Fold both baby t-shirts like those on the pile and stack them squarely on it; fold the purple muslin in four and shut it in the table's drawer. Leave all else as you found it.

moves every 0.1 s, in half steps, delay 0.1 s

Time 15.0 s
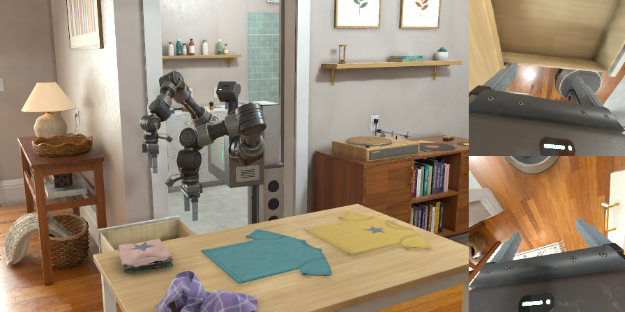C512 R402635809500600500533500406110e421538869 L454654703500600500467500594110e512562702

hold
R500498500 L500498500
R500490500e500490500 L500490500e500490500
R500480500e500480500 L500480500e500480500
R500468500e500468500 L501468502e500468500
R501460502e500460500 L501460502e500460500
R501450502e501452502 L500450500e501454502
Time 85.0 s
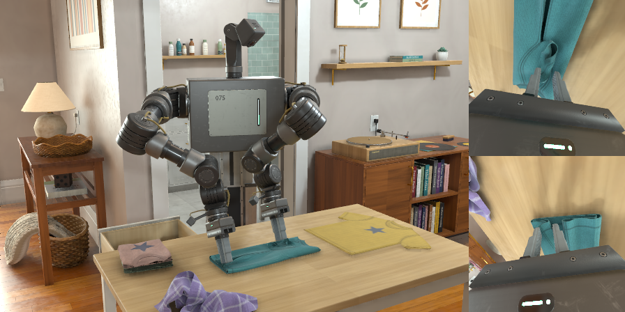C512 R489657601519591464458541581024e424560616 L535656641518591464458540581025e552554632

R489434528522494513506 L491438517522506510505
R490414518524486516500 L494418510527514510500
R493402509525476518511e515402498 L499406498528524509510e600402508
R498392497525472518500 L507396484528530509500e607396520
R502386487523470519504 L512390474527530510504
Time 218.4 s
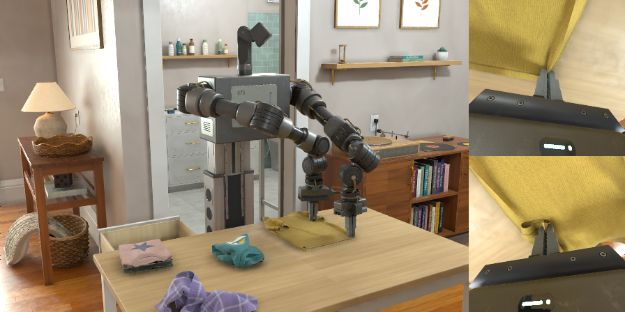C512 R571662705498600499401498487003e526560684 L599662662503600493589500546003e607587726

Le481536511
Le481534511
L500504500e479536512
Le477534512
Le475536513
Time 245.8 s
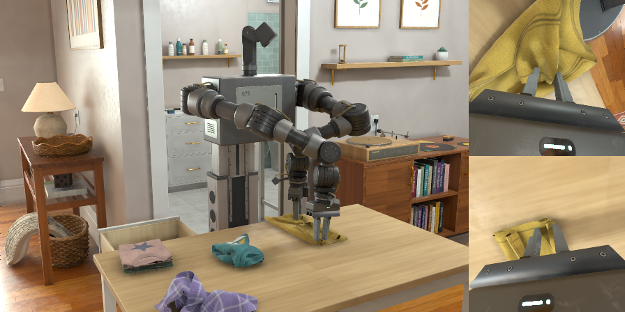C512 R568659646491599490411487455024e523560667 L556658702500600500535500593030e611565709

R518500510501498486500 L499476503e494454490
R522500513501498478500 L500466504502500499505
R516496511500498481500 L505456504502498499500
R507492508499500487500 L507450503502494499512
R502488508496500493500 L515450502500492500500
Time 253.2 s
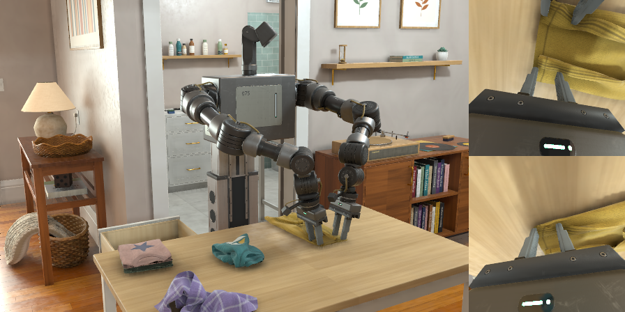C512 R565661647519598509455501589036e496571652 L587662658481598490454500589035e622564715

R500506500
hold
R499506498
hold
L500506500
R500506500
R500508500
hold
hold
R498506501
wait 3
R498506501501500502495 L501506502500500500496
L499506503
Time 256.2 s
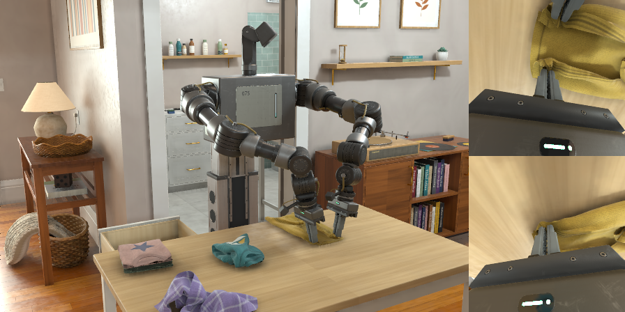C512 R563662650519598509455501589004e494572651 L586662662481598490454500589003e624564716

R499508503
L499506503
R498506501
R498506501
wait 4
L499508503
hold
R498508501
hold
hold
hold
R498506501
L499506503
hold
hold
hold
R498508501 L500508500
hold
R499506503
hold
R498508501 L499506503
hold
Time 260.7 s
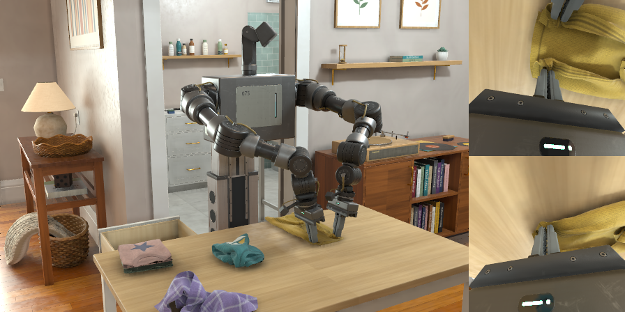C512 R563662650519598509455501589004e494572651 L586662662481598490454500589003e624564716

hold
L498508501
R498508501
hold
L501506502
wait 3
R498502504 L498502504
R494496506 L495496508
R489486513501500502500 L490484515
R484474521501500502495 L487472522
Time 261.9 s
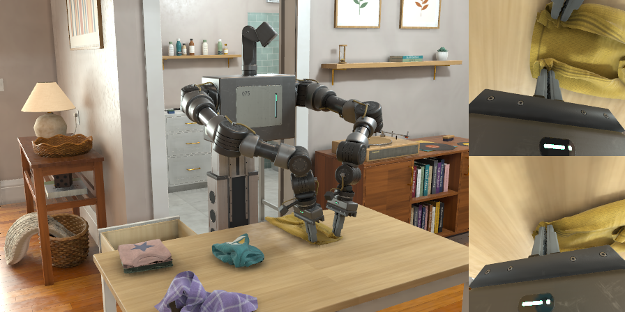C512 R563661651519598509455500589003e493572651 L585661663481598490454500589003e625564716

R480462528 L482462529
R480456533 L481456535
R480456537 L480456537
R481460542 L481460542
R479462543 L479462543499500498500
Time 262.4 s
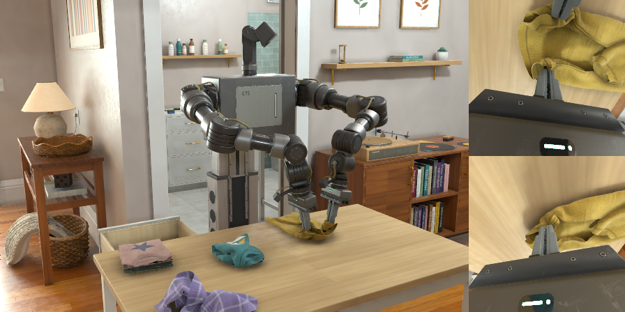C512 R558652659518598509455500589002e488568648 L581652670481598490454500589003e630559719

R477462544500500500500 L477462544
R478464546497498499500e485476490 L476464545499500498500
R477464547496498498500e492460491 L477466547496500498500e513474506
R476470549e492460491 L478468548
R476474549497500499500 L476474549496500498500
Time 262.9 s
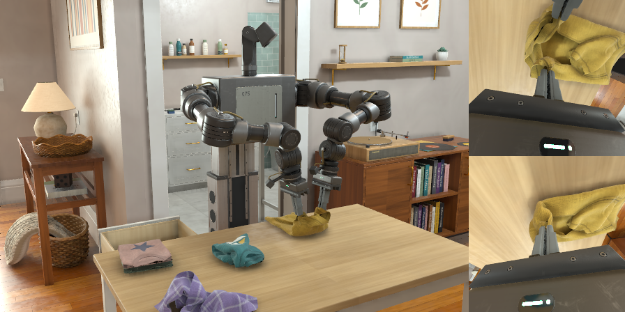C512 R552643670519598507454503589002e484562645 L575643681483598488454503589003e634554721

R476484549497500499500e498482497 L476484549
R476492549496500498500e503476498 L474492550496500498500
R474502550496500498500 L474502550496500498500
R475510552496500498500 L472510551496502498500
R473518553495500499500 L475518552496502498500
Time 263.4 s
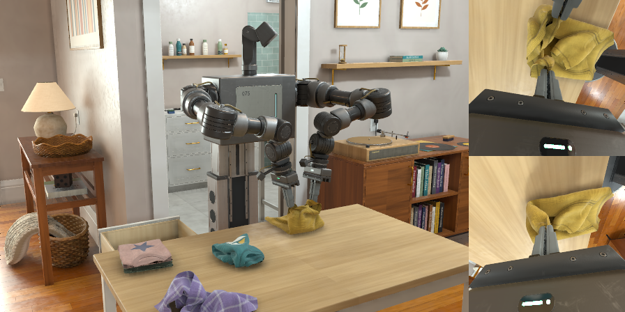C512 R546640682521598504454506589002e484557645 L569640693485598484454507589003e634552721

R474522550495500499500 L474522550495500499500
R474524550493500497500 L474524550493500497500
R476524549495500496500e529512513 L476526549493500497500
R477528547493500497500e540500513 L477528547495500496500
R477530544e541508518 L476530545496500498500
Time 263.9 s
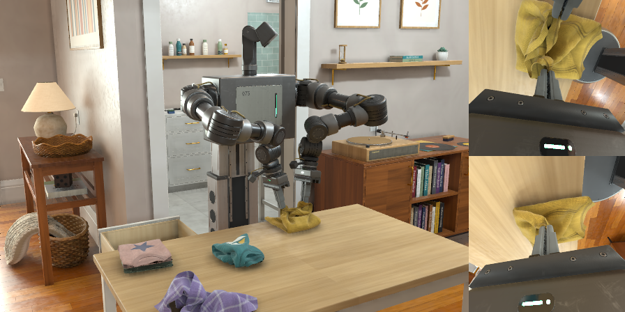C512 R540646694524597499455512588002e489562647 L563646706487597480455513588003e630558718

R477534544495500499500e539526519 L477534544496500498500
R478536541495500499500e536536521 L481536542493500497500
R482536536 L482536536
R486534532497500499500 L483534531
R489526521499500498500 L489526521
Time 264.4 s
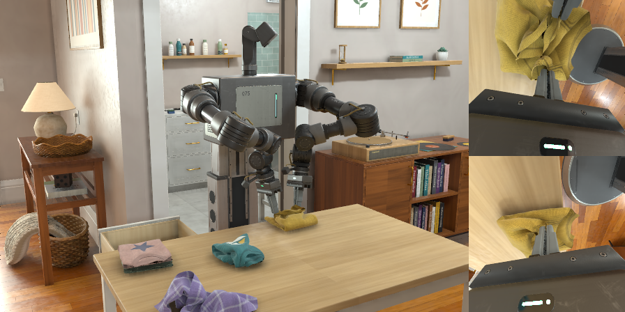C512 R535654704525597495455516588002e498567652 L557654716489596476455517588003e621567714

R494518513 L494516513
L499508505
L499504503
hold
hold
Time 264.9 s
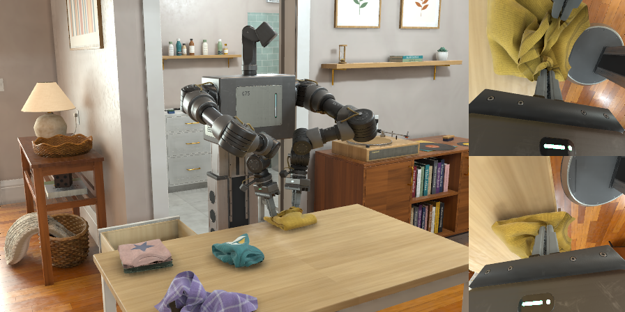C512 R534657706526597495455516588002e499572653 L556657718489596476455517588003e618572714

hold
R498500501500500500510 L498498501500500500504
R498498504501500502512 L499498503501500502511
R497498507504500502500 L498498504504500502500
R497496507504500502510 L497496507507500503518
R497496507505500501500 L495496508507500503500
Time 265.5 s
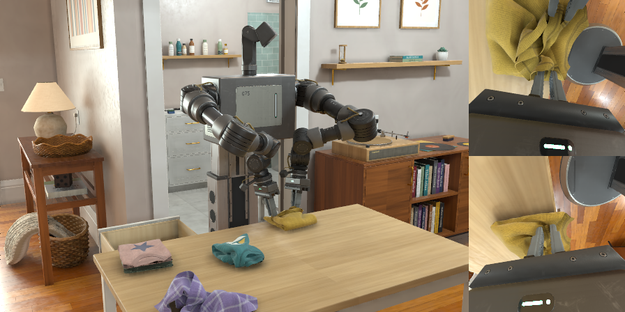C512 R533657707525597496455515588014e499572653 L556657718489597477455516588014e619572715

R495496508505498501504 L495496508507500503505
R497498507 L496498505
R499498505504500502500 L498498504
L499498503501500502500
hold
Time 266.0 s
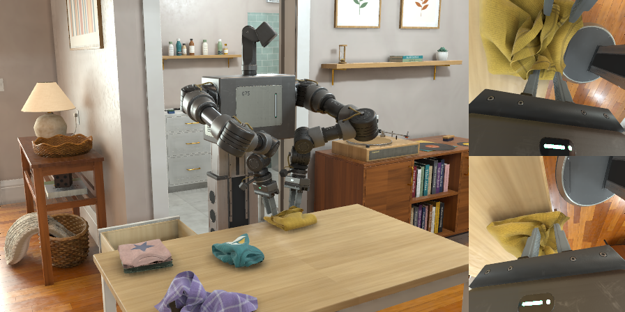C512 R533656708523597500454511588028e498571653 L555656720487597481455511588029e620571715

hold
hold
R495500508503500501500 L497500507503500501500
R492500514507500503500 L492500514507500503500
R488500523512500504500 L488500523513500506500
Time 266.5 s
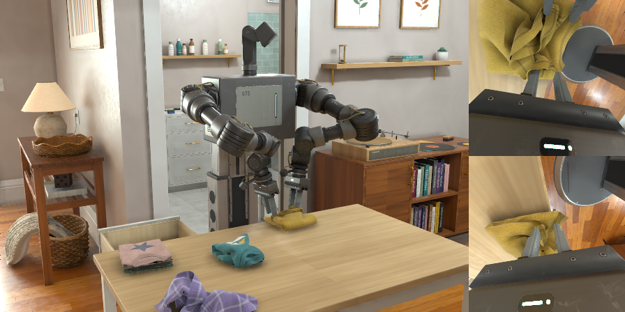C512 R532656709523597502454509588028e498571653 L555656721486597482455510589029e621571716

R487494524516500507500 L488496526516500507500
R489472521 L490472522512500504500e501472490
R494448513505500504506 L494448513505502501505e489446478
R497440507499492503500 L500440504502504499500e488430477
R499446498498486504513 L507446503502506496509e490438483
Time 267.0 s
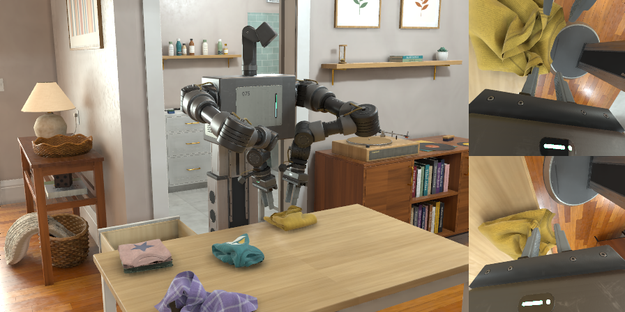C512 R530650714519598509454500589028e498568652 L553650725482598490455500589034e621567714

R502452492498482504500e517426497 L515450502502506496500e500442493
R504454484496480505507e516414495 L524454502504508495507
R506456475496478505500e502420496 L535456500503508493500
R509458472496478505507 L545460501503508493507
R512460465496478505500 L551462500501508495500
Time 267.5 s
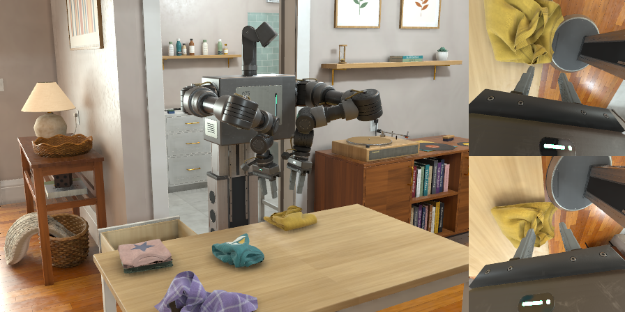C512 R531638710514599509440501580055e502550651 L558638726486599494461500592055e622552713

R512464458496478505508 L560466499501510495507
R515468451497478507500 L571468497501510495500
R518474445496478505505 L577472496503508493506
R518478445498480504500 L578478493504508495500e565450562
R516484449498484504500 L571484495502506496500e550452556
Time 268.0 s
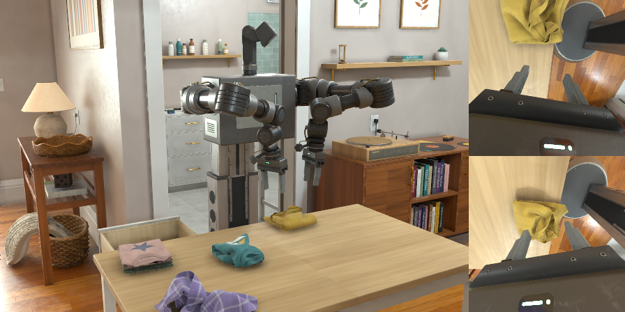C512 R534630699508599508426501567068e496539649 L574630725490599496468500595069e636542723

R511490461498488504500 L554490496501504497500
R508494474 L536494497501504497500
R504498488498496501500
L506500499
L500500500
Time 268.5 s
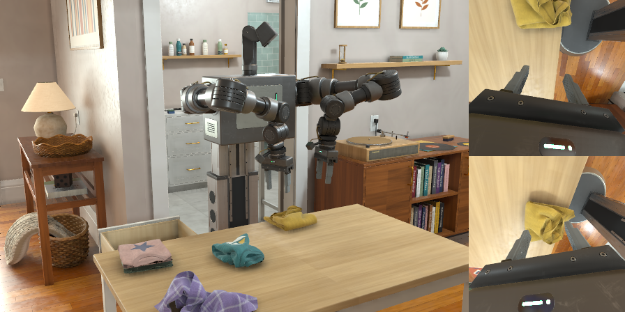C512 R537628692505600507421500561068e493536648 L585628725492600498471500596069e645535733

hold
hold
R499504503501504497500 L495502499498498501503
R498508508500508496503 L486506497497496502508
R496514516500514493500 L473512490495494503500
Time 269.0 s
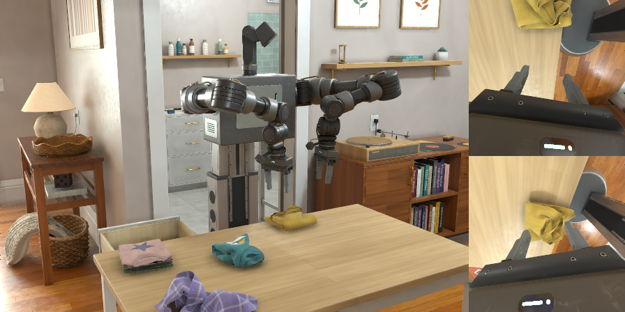C512 R537628692506600507422501562068e493537648 L584628724491600497470500595069e645535733

R494518525501520490504 L461518486491492505510
R495526531502526487500 L452526482490490506500
R496530533501528486500 L448530482488490507506
R499534533502530485500 L447534481486488508500
R500536531502530485503 L447536481486488508506
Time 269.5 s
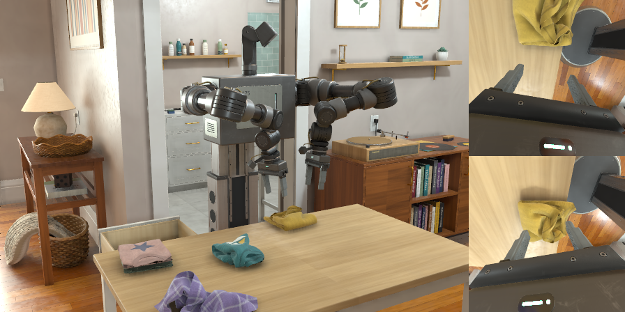C512 R536635699519598505438508578072e493546647 L572635720487598487462507592089e638545724

R502536527502530485500 L449536481487488510500
R504538526501528486500e521544511 L449538481487490510500e467550476
R508540525499520491500 L451540480491492505500e459546471
R511542526 L452542482
R510546517499502498500 L466544485
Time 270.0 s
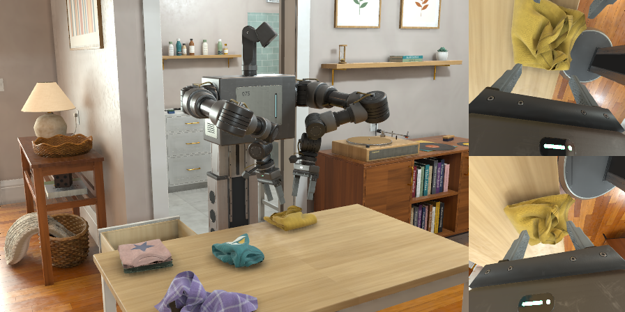C512 R537644705528596501455512588075e497555649 L561644715483596478454512588095e631555719

R505552509 L482550492498500501500
R502552503 L493552497
R501548502 L498548501
R500536500 L501536502
R497526499 L501524502
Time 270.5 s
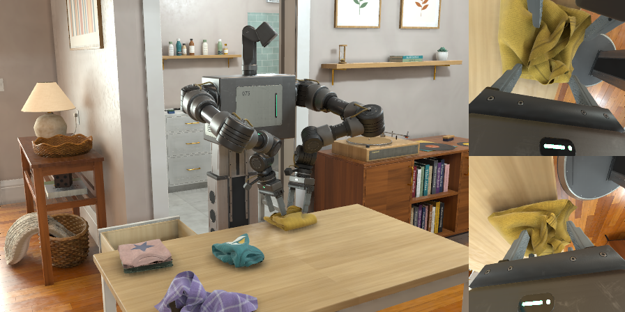C512 R538656707528596501455512588075e497568651 L558656714483596478454512588095e627568719

R498512501
hold
L498500501
hold
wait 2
R500500500500500500490 L498500501500500500489
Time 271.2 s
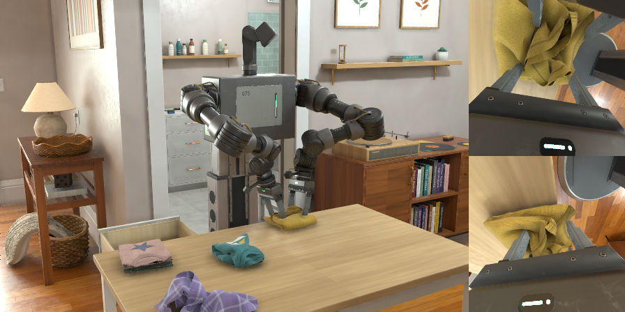C512 R538658707529596501455513588075e496572652 L558658714483596477454512588095e628571720

R499500503500500500481 L498500504500500500477
R499500505 L495500508
R497500507500500500481 L496500509500500500483
R497500507 L496502509
R498502504500500500491 L497502507500500500490
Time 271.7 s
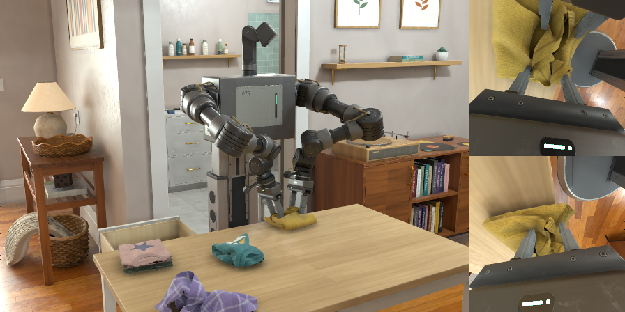C512 R537658708529596501455513588047e496572652 L557658715483596477454512588059e627572720

R498502504 L497502507500500500490
R498500504500500500491 L497500507500500500490
R499500505 L495500508500500500490
R499500505500500500490 L495502508500502500490
R497500507 L496502509500502500490
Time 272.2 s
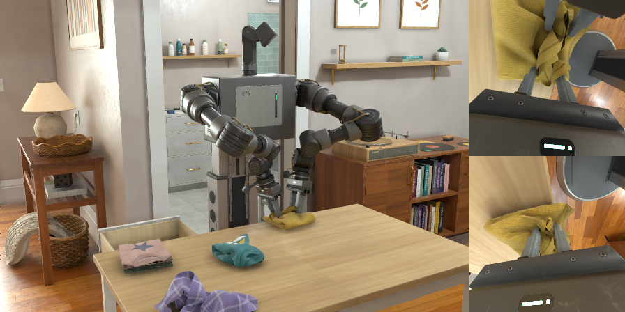C512 R537658709529596501455513588022e497572653 L556658717483596477454513588039e626572719

R496500505500500500491 L496502509500500500490
R498502504 L495500508500500500490
R499502505500500500495 L495500508500500500490
R497500507500500500495 L497502507500500500490
R497500507 L497502507501500502490
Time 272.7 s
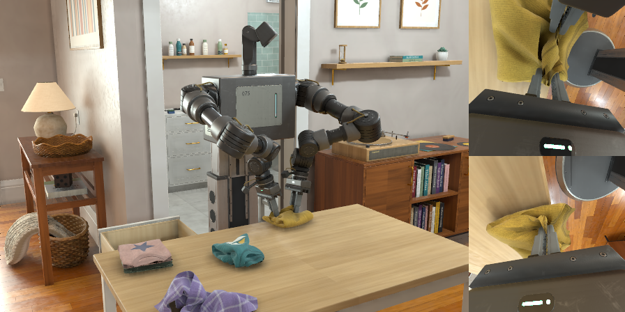C512 R536659710529596501455513588005e498573653 L555658719482596477455513588017e625573719

L498502504501500502491
L499500503500500500495
R500500500500500500490
hold
hold
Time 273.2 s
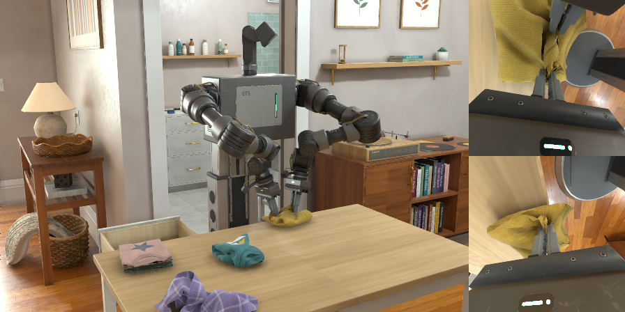C512 R536659711529596501455513588004e498573653 L555659720482596477455512588008e624574719

hold
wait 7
R501500497 L501500497
R501500495 L501500495 B498500500
R503500493 L503500493 B496500500
R503500493 L505500492 B495500500
